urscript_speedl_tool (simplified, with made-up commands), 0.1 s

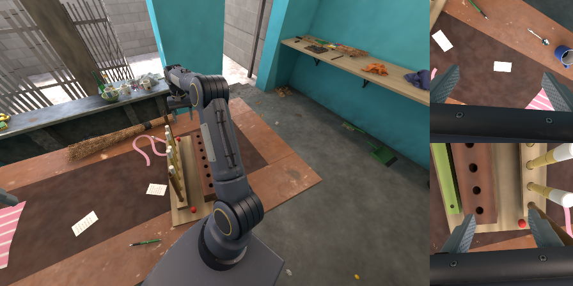R -160 538 610, 4 99 -16, -97 0 -25, 69. L -448 312 67, 0 100 0, -66 0 -75, 110. Base. Head -49 50. Camera 830, 0 77 64, 100 0 0

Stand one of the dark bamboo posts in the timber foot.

right: speedl(in_tool([-0.021, 0.120, -0.173, 0.00, -0.27, 0.00]), a=5)
right: rq_move(118)
left: speedl(in_tool([0.000, 0.000, 0.000, 0.00, 0.00, 0.00]), a=5)
left: rq_move(0)
set_base([0.000, 0.000, 0.00])
set_head([0.00, 0.00])
